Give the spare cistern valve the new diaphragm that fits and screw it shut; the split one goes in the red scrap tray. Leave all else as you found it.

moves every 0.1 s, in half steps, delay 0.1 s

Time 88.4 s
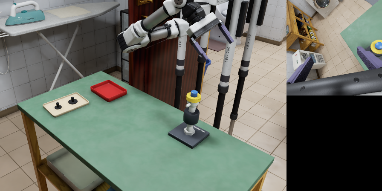C531 R570598499559569457421539453110e481616568

hold
B500502499
B498507496
B496514493
B495522489
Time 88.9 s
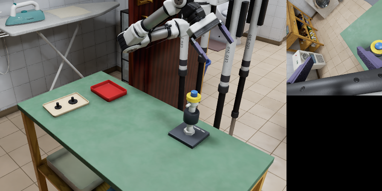C531 R570598499559569457420539454110e482616568

B494529486
B492534483
B491538481
B490541479
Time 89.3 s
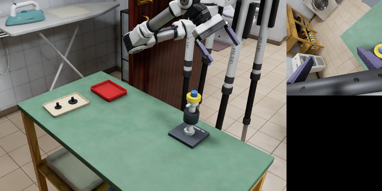C531 R575598494557569454418539457110e488617567

B490543478
B490543478
B491541479
B492538480
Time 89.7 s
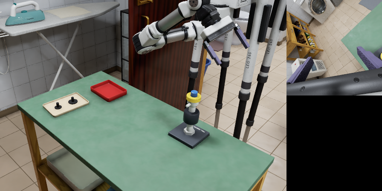C531 R581598488554569451416539462110e499617566

B492535482
B493530484
B494524487
B496517491
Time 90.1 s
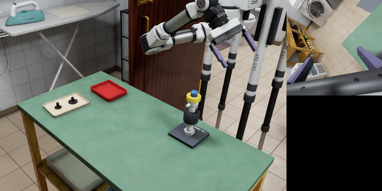C531 R585598483551569448414539466110e508616564

B498510495
hold
hold
hold
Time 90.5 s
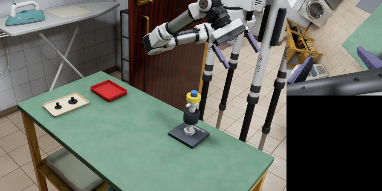C531 R586598481550569448414539468110e511616564

R491506500505504507465
R482514499510510513500
R470520500517516514500
R463526501522520516500
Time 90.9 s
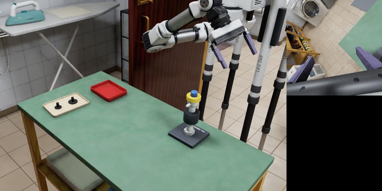C531 R584600481544574449410535473098e510614564

R459528500524522516500
R459528500524522516500
R459528500526524515500
R459528500526524515500
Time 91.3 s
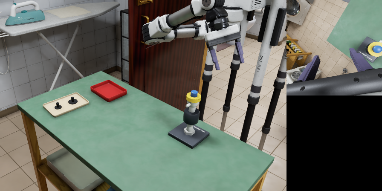C531 R575605481528586457404528493075e509605565

R459526500525524513500
R460526502524526509500
R461526501524526509500
R461526501523526508500e504460500
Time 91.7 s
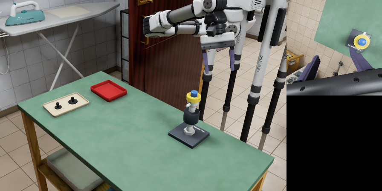C531 R567611481514594469403520515075e510597564

R461526501523526508500e503452507
R461524501520528506500e504458505
R461524501519530505500e506470498
R463526501520530502500e506468499
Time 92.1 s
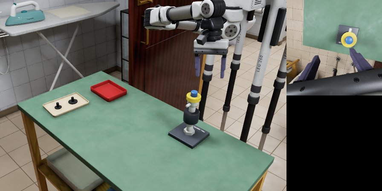C531 R559616482505598482407511535075e510589565

R463526501520528500500e508460503
R464524503518528501500e507468501
R466522502515528500500
R470520500513528499500
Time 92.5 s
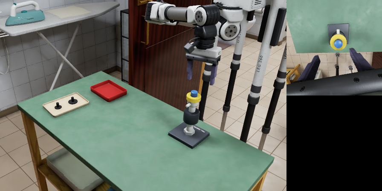C531 R552621482502600495416504555075e512582565

R476516500507522501500
R483510501504514505500
R491506500502506504500
hold
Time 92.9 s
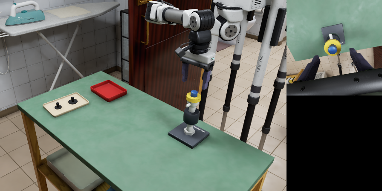C531 R547624482500600500425500566075e512582564

hold
hold
R504518498
R507538495
R507552495
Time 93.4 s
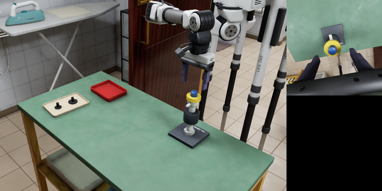C531 R547625482500600500425500566075e512582564

R503550497
R500544500
R500536500
R500522500
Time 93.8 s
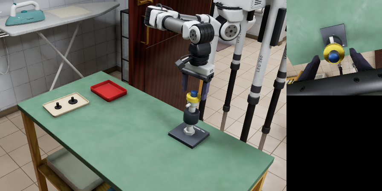C531 R548635481500600500425500566075e511587563

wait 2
R500500500500500500460
R500500500500500500460
R500500500500500500460
hold
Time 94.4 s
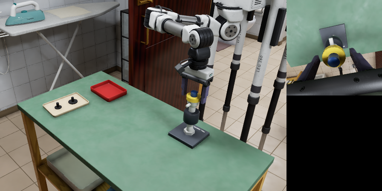C531 R548638481500600500425500566075e511588564

hold
R500500500500500500460
R498500501500500500490
R498500501500500500490
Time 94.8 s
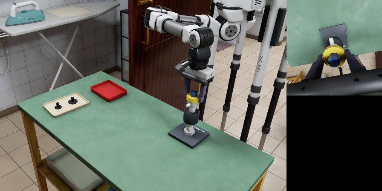C531 R548638481500600500425500566052e511588563

R498500501500500500490
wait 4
R498502501500486500500
R500502500500466500500
R500502500500434500500
R498502501500408500500
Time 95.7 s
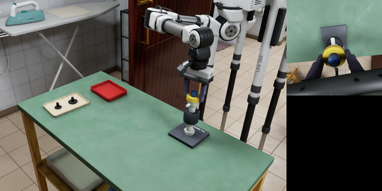C531 R548638481500600500415500553052e511588563

R498502501500394500500
R498502501500392500500e498522496
R498502501500392500500
R498500501500392500500
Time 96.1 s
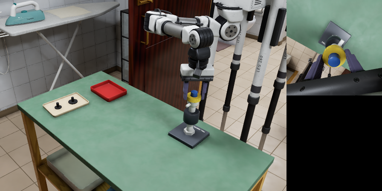C531 R548638481500600500401500483052e511591563

R498500501500392500500
R500500500498392501500
R500500500498392501500e500486504
R500500500498392501500
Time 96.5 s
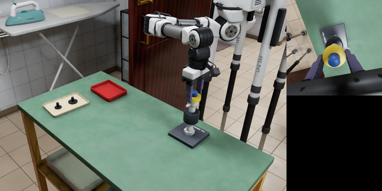C531 R548638481500600500440500420052e510594562

R500500500498392501500
R500500500498392501500
R500498500498392501500
R500498500498392501500
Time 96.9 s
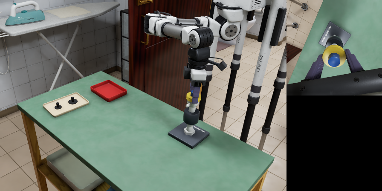C531 R548638481500600501512501401052e511593562

R500498500498392501500e501480506
R500498500497392499500
R500498500497392499500
R500498500497392499500
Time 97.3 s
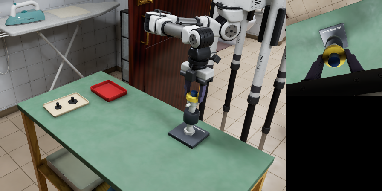C531 R548638481500600501577501436052e511592562

R500498500497392499500
R501496502499400498500
R501496502499434498500
hold
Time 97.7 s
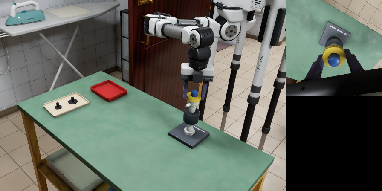C531 R548638481500600500600500503052e510594562

hold
hold
R500500500500500500500
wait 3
R501500502500500500514
R500500500500500500510
hold
hold
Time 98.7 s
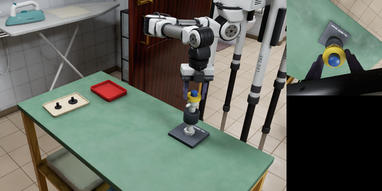C531 R548638481500600500600500508052e510595562

hold
hold
R501498502500518500500
R501498502502560499500
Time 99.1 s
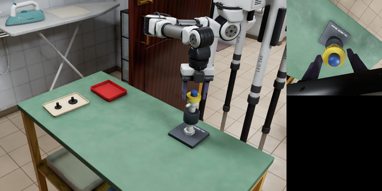C531 R548638481500600500600500508062e510595562

R500498500502598499500
R499500498500616500500
R500502500500618500500
R501502502499618498500
